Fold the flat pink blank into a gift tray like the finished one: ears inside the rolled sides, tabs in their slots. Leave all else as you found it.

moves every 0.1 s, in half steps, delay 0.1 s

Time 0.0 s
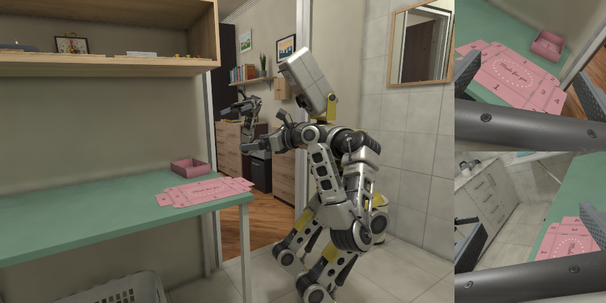C512 R503513516441517421422512561110e527570589 L519539449424516563562488577110e578596389

hold
R500496500 L500496500
R500486500e500486500 L500484500e500486500
R500470500e500470500 L500470500e502470500
R500458500e500458500 L500458500e500458500
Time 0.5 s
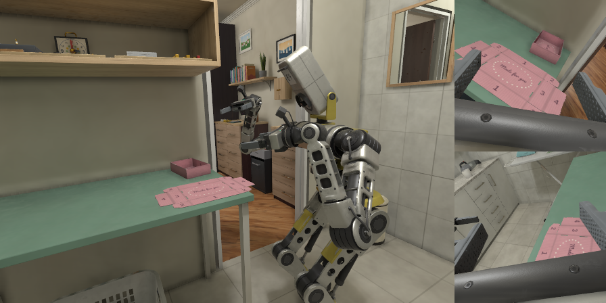C512 R503511516441517421422512561110e527568589 L519536449424516563562488577110e578594389

R500448500e496448500 L500450500e492450496
R500448500e496448500 L500448500e492450496
R500454500e500454500 L500454500e498456500
R500458500e502458500 L500458500e502458500
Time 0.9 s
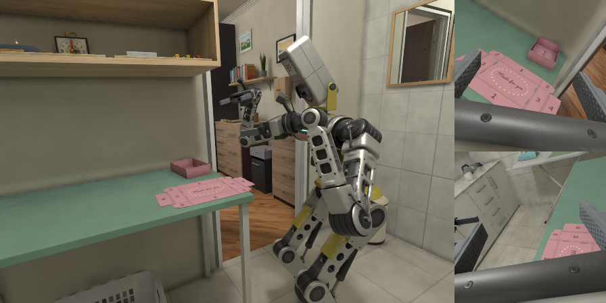C512 R503500516441517421422512561110e526558589 L519526449424516563562488577110e577584389

R500460500e502460500 L500460500e502460500
R500458500e500458500 L500458500e500458500
R500458500e500458500 L500458500e500458500
R500458500e500458500 L500458500e500458500
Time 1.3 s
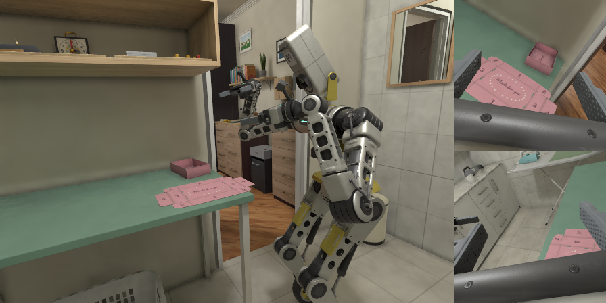C512 R503491516441517421422512561110e527549589 L519517449424516563562488578110e577575389

R500460500e500460500 L500460500e502460500
R500464500e502466500 L500466500e506464502
R500476500e506478500 L500478500e512476505
hold
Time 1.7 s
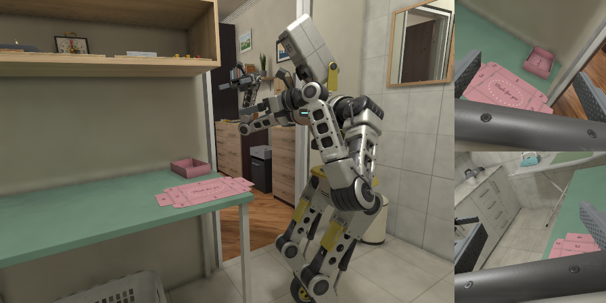C512 R503483516441517421422512561110e527540589 L519509449424517563562488578110e577566389

L500498500
hold
hold
hold
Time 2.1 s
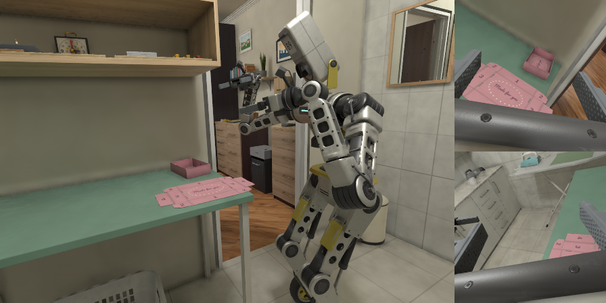C512 R503483516441517421422512561110e527539589 L519509449424516563562488578110e579565389

R498520496508498496490 L496514494494500492489
R494544490516496493475 L493530486485500485471
R489564484524492489500 L489544480479500479500
R489574482527492487485 L489550478475502475483
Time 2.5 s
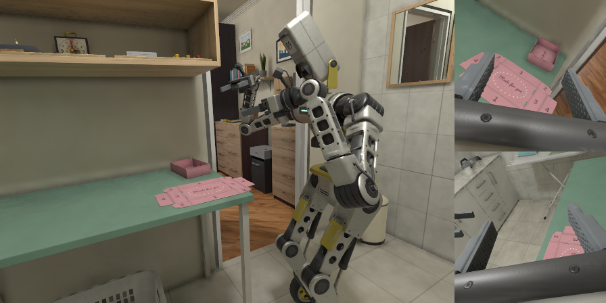C512 R502489515443525421421510560085e528540589 L518513447426526562561489578081e579563387

R489580482529492487500 L487554477473502473500
R489582482529490487485 L489554476473500473482
R489582484531490485500e498506494 L489554476473500473500
R489580484531492487485e494504490 L489554474473500473482
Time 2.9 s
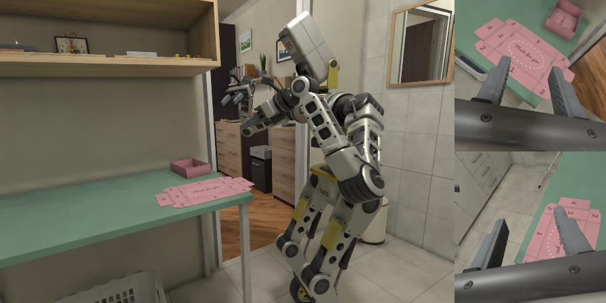C512 R500506511453547426417506556055e529541590 L516524442434551555560492580046e578557382

R489578484531492487500 L491554474473500471500
R487578487529492487484 L491552474473502471483
R487578487529490487500 L491550474473502473500e487464485
R489580484529492485486 L491550474473500475489e489460484
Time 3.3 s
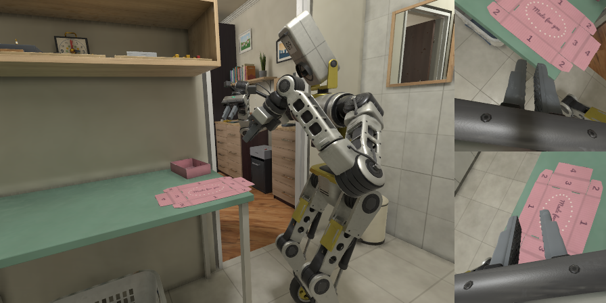C512 R497523508463567436414502552024e528542588 L513536436447574543560496580011e576551379

R491578484529492487500 L493544476477500477500e491464486
R491574488529492487490e485498483 L495534482483500483500e496468490
R492562490526492489500e487494485 L498518490490500490500e498480492
R492548492520494491500e490490492
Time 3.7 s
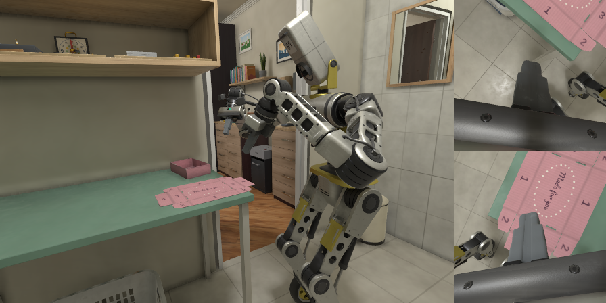C512 R495540505474583450411500546000e525543584 L512544432459586530559500581000e574543376

R496528496e496492498
R500510498504500498500
R502500500
R500498500
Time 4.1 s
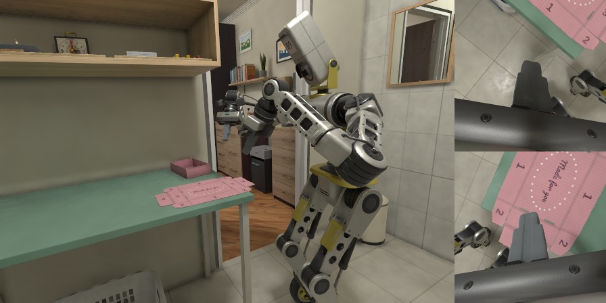C512 R495545504478587456410500545000e524541583 L512544432460587529559500581000e574542376

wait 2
B500500502
B500500508
B500500517
B500500526
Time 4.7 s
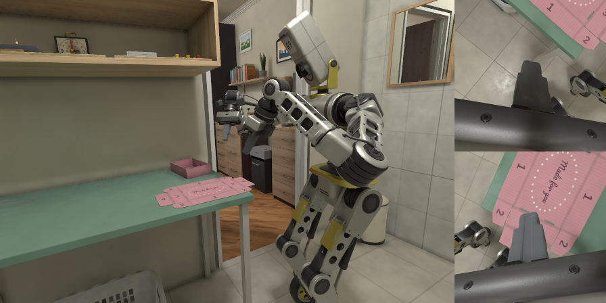C512 R494545503478587455410500544000e523541582 L512544431459587529558500581000e575542376

R500500498 B500500535
L502500498 B500500544
B500500551
B500500558
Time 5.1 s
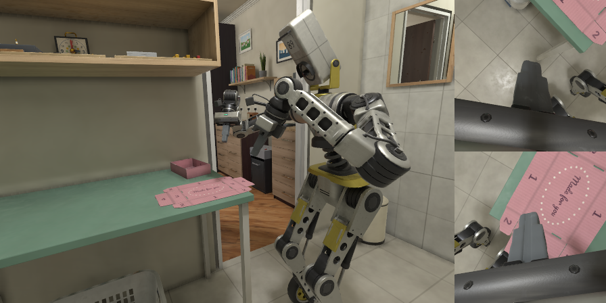C512 R494545492483587453406500535000e515541573 L519544422457587525550500587000e587542373

R500500498 B500500564
B500500570
B500500575
B500500579
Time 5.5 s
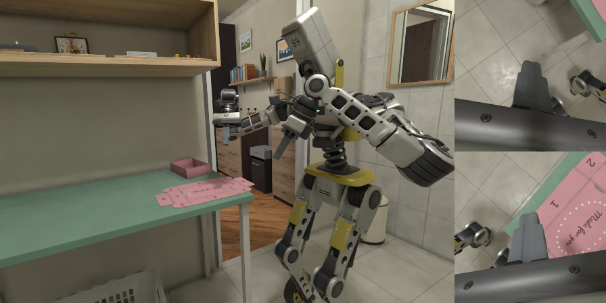C512 R496545470492587451401500517000e501541554 L534544407453587516533500594000e610542371

B500500581
B500500582
B500500583
B500500583
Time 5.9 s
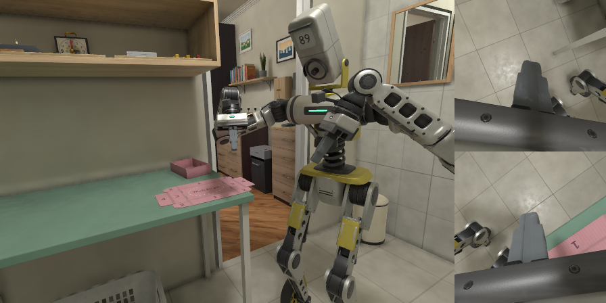C512 R505545444504587451400500493000e490541527 L557544392450587505510500600000e639542375

L502500500 B500500582
R502500500498498500500 B500500579
L500500500 B500500576
R500500502500500500500 B500500572
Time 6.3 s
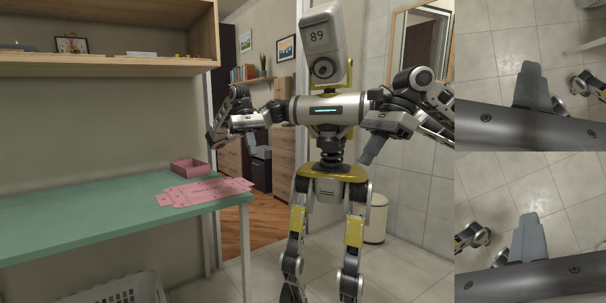C512 R520545421516587453405500468000e485541497 L583544382450587493485500599000e667542386

B500500566
B500500560
B500500553
R498498500 B500500546
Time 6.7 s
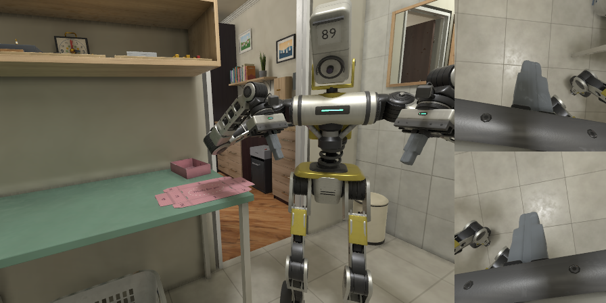C512 R536545405525587457413500450000e487541473 L606544380453587483466500594000e687542400

L498500500 B500500538
B500500530
B500500521
B500500511
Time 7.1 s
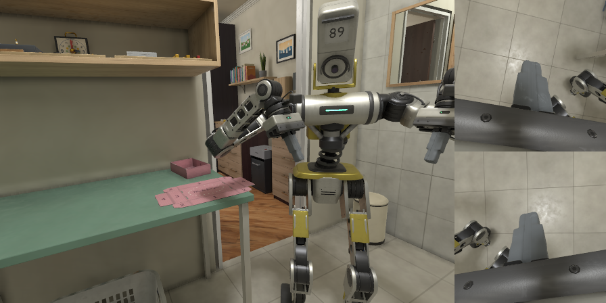C512 R547544397530587460420500440000e490541459 L619544380455587477455500589000e697542410

R498500502 L498500500 B502500502
B508500493
B517500485
B526499477
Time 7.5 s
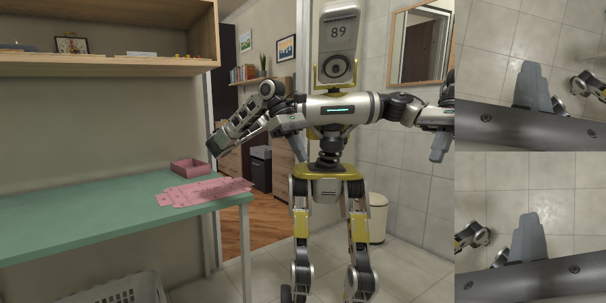C512 R548544396530587460421500439000e490541457 L620544380456587477454500589000e698542410

L498502496 B535499470
R498502498 B544499463
R498502498 B551498457
R498502498500502500500 B557497452
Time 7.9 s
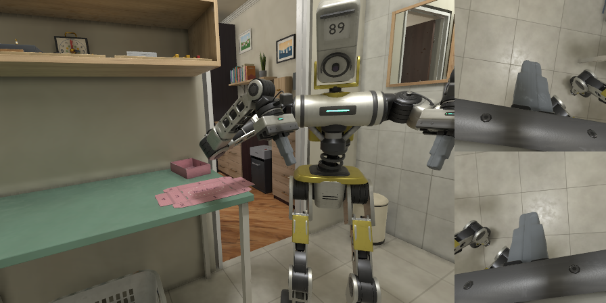C512 R536544388527587458416500446000e484541453 L607544365454587480461500592000e686542389

L498500500 B562497447
B567497443
B569497441
B570496440
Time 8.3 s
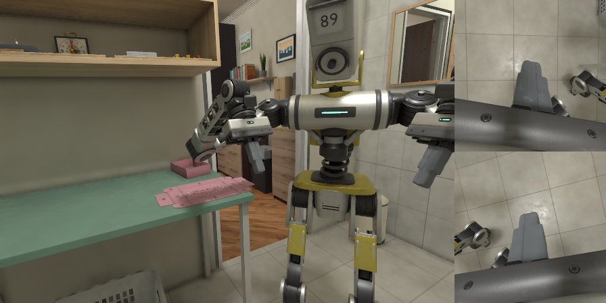C512 R513544375520587454408500461000e471541448 L579544341451587488476500597000e662542353

L498500500500502500500 B570496440
B569496441
L500500500 B566496444
B563497447
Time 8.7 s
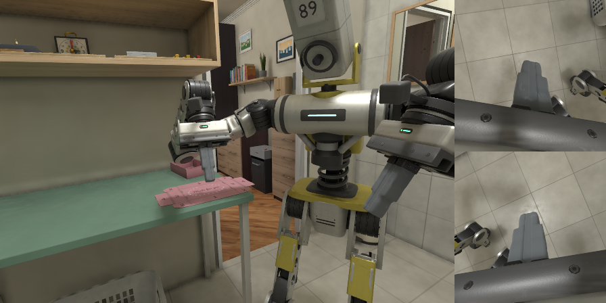C512 R484545365511587451403500477000e457541444 L544544320450587497495500600000e627542317

B558497451
B551498456
B544498462
B536499469
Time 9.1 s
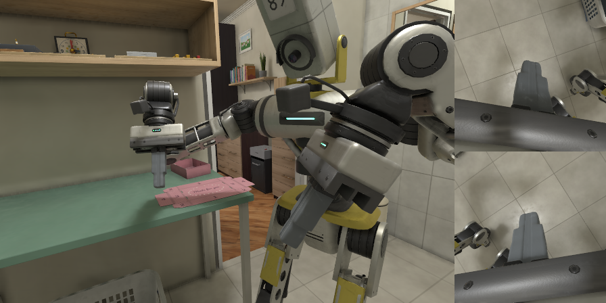C512 R459545360504587450400500492000e444541443 L511545307450587505510500600000e593542292

B527499476
B518500484
R504498500 L504498502500498500500 B509500492
B502500496
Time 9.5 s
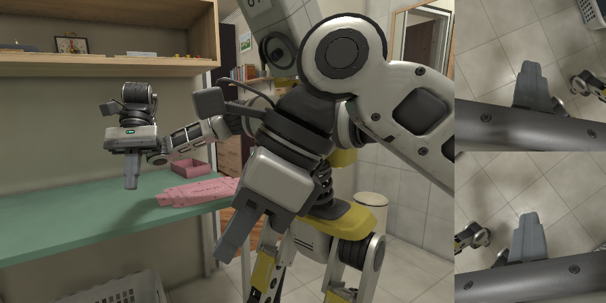C512 R446545360500587450400500500000e437541443 L494545303451587509517500599000e575542281

B500500494
R500500502 B500500487
B501500480
B502500473
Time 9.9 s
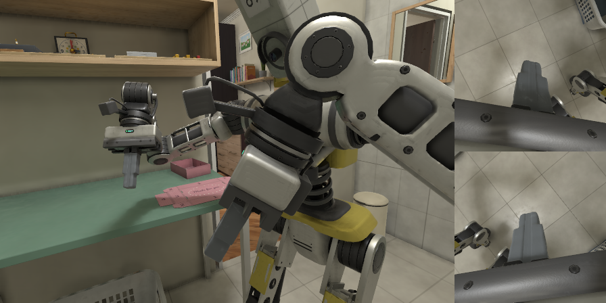C512 R446544362499587450400500502000e438541445 L492544304451587509518500598000e572542280

B503500467
L498500500 B503500461
R498500502 B502500455
B502500449
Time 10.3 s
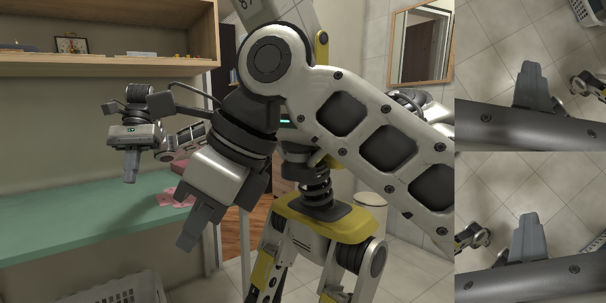C512 R441545371494587450401500511000e442541455 L483544309452587514528500596000e560542278

B503500444
B503500440
B503500435
L500500502 B504500431
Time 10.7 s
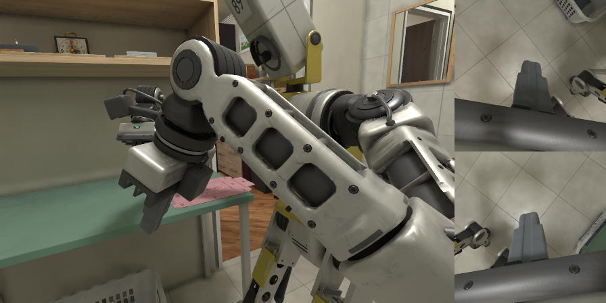C512 R437545389486587452404500527000e451541472 L468544321455587522543500590000e539542278

B504500427
B504500423
B504500420
B504499418
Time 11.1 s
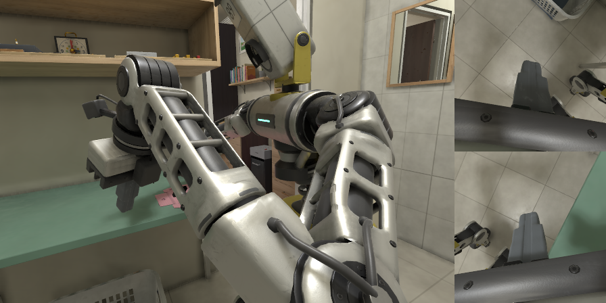C512 R436545413476587456412500547000e468541491 L451544340461587531561500579000e511542283

L500500500500502500500 B504499417
R500500502 B505500415
B505500414
B505500414
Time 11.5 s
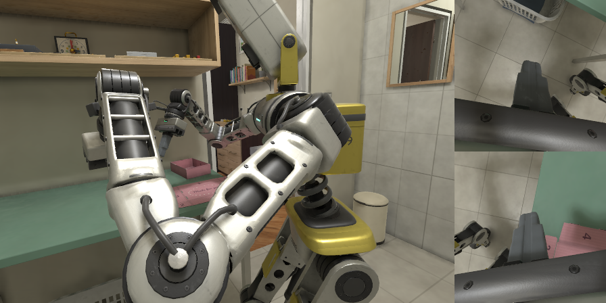C512 R441544441466587463426500568000e491541508 L438544366470587540579500561000e482542296

B504499414
B504499414
B504500415
B504500417
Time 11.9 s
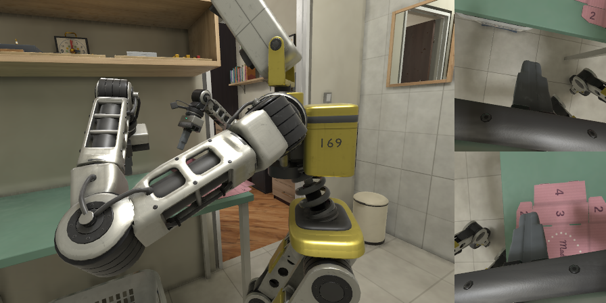C512 R454544467458587473446500584000e519541519 L432544396481587546592500538000e456542316

B504500419
B504500421
B504500424
B504500428
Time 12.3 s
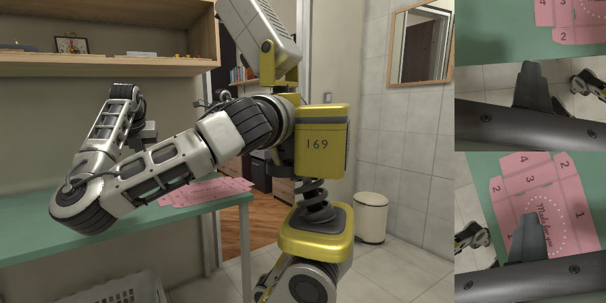C512 R471544487452587484468500595000e547541522 L432544424493587549599500515000e437542341

B504499432
B504499436
B503500441
R500500498 B502500446
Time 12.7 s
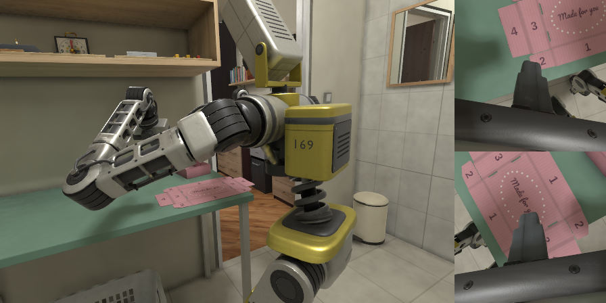C512 R489544502450587494488500599000e571541520 L438544447503587549600500494000e426542365

B502500451
B502500457
L498500500 B502500463
R498500500 B502500469
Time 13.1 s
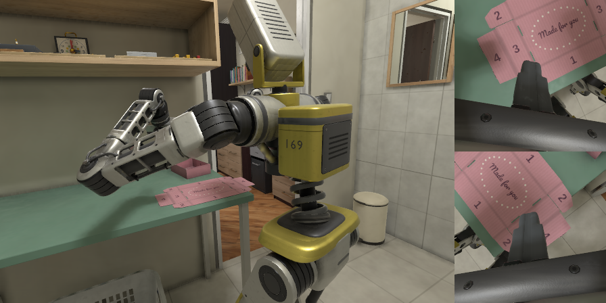C512 R504545509450587502503500600000e588541515 L446544463510587548598500480000e421542383

R498500500 B502500475
B501500481
L500500498500498500500 B500500488
B500500494
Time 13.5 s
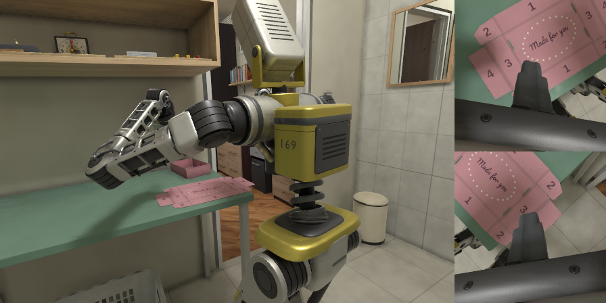C512 R512545512450587505511500599000e596541512 L450544471514587548596500472000e419542393

L498500498
R498500500
hold
hold
